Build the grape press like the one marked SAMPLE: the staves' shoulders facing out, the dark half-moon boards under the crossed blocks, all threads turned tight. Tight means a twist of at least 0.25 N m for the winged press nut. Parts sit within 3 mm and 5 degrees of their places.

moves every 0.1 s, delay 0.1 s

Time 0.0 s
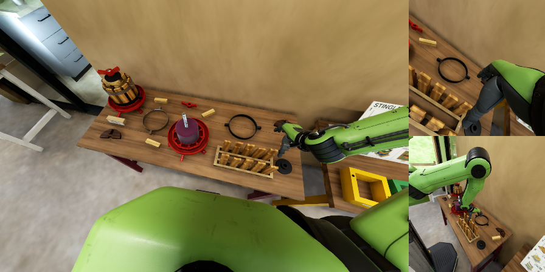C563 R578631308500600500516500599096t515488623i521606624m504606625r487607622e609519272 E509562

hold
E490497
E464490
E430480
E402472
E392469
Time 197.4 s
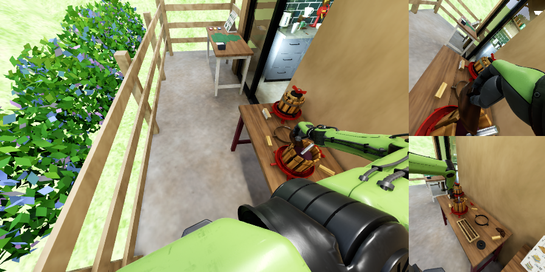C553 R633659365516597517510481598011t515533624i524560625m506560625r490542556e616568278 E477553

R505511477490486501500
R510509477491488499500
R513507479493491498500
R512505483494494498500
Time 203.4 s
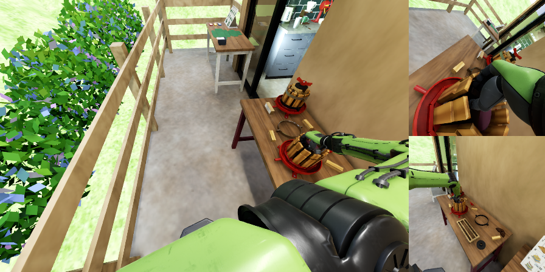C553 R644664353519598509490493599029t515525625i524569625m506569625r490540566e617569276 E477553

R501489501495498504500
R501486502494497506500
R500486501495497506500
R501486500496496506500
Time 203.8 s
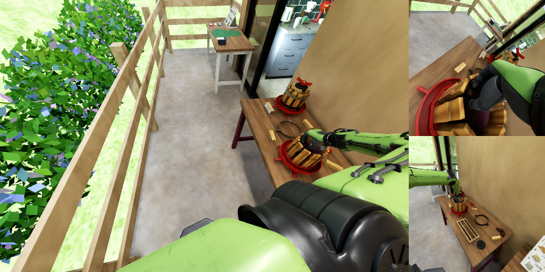C553 R644659353513599503488498599029t515525625i524569625m506569625r490540566e616564281 E477553

R501486500497496506500
R500488500498496505500
R498490500498495504500
R497491500499494502500
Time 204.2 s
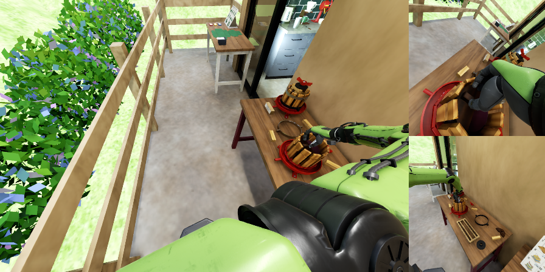C553 R644654353505600500482501598029t515525625i524569625m506569625r490540566e615562283 E477553

R498493500499493501500
R498493499499493500500
R498493498499492500500
R499492498499492499500
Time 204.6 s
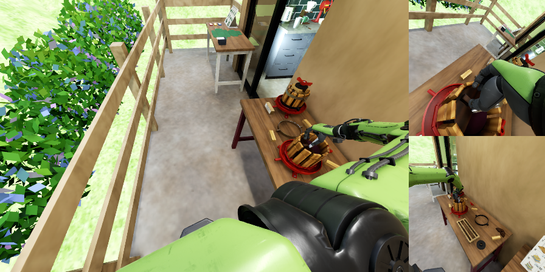C553 R643651353504600499472502596029t515525625i524569625m506569625r490540566e615561284 E477553

R500491498499491499500t500498500i500502500m500502500
R500489498499488499500
R500487497499486499500
R501484496499484499500
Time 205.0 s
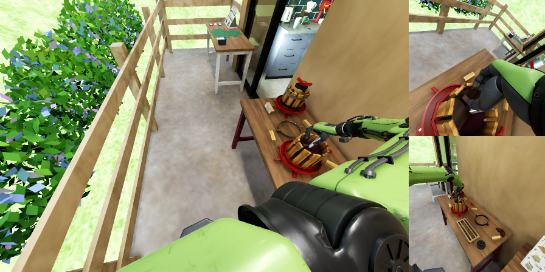C553 R643648352506600499458504591032t515523625i524570625m506571625r490540566e614560286 E477553

R501481494500483499500
R501480494500482499500
R501478494501481498500
R501477495501481498500
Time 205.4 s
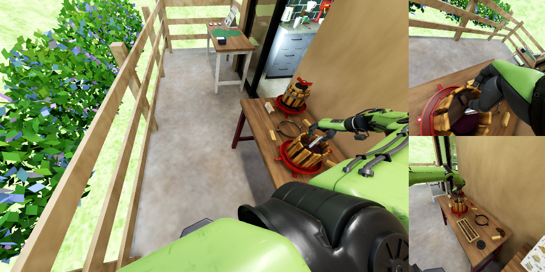C553 R644640350508600500437505578033t515523625i524570625m506571626r490540566e613558288 E477553

R501477495501482498500
R501478495501483498500
R500480496501485499500
R500484496501488499500
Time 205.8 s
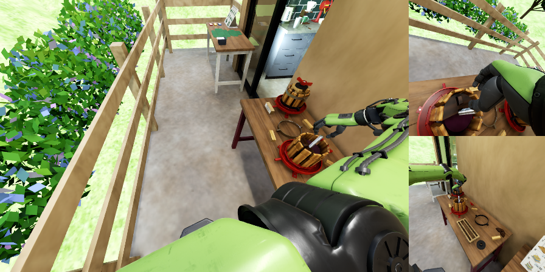C553 R645631349510599504420505559033t515523625i524570625m506571626r490540566e612557290 E477553

R500488497501492500500
R500493498501496500500
hold
R499500500
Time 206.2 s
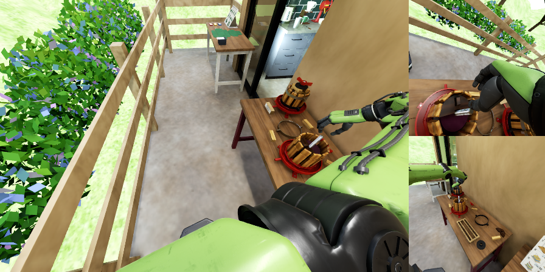C553 R645626348510599507414505551033t515523625i524570625m506571626r490540566e611556291 E477553

hold
B500500499
B498500492
B494500480
R501499498 B490500464
